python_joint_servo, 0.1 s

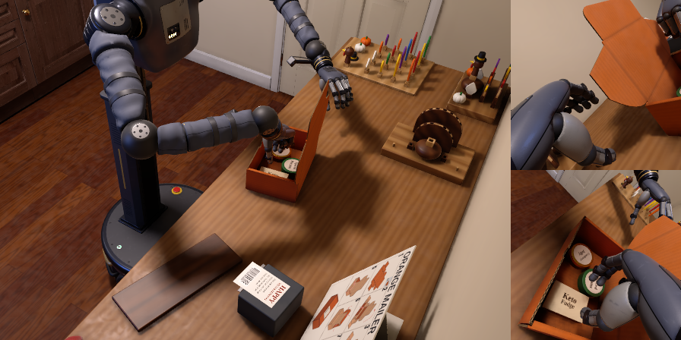R joints 60 36 -70 92 91 -63 -51, 511 -68 112, 7 1 -100, -10 100 0, 41, tips 15 18 124, 24 73 125, 7 75 126, -10 40 66, -21 39 60. L joints 35 65 -61 101 8 8 55, 566 223 133, 49 -42 -77, -58 50 -64, 74, tips 15 -2 124, 21 -91 125, 4 -91 125, -12 -91 122, -28 -93 108. Torso joints 799. Base. Camera 999 -1115 1118, -34 65 -68, 86 51 6
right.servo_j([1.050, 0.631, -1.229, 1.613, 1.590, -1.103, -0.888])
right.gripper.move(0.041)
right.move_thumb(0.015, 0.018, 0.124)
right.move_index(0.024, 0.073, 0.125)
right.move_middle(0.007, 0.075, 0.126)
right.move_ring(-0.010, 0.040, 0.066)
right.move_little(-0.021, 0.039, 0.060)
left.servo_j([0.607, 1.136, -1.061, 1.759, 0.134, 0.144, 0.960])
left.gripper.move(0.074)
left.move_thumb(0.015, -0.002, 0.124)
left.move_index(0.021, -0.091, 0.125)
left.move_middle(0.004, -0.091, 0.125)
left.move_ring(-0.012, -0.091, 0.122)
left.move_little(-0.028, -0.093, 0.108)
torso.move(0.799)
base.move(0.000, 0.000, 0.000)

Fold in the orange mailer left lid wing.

right.servo_j([1.047, 0.659, -1.227, 1.682, 1.520, -1.057, -0.668])
right.gripper.move(0.026)
right.move_thumb(0.015, 0.027, 0.124)
right.move_index(0.024, 0.067, 0.125)
right.move_middle(0.007, 0.066, 0.126)
right.move_little(-0.021, 0.039, 0.059)
left.servo_j([0.605, 1.136, -1.059, 1.760, 0.134, 0.142, 0.960])
left.move_middle(0.004, -0.092, 0.125)
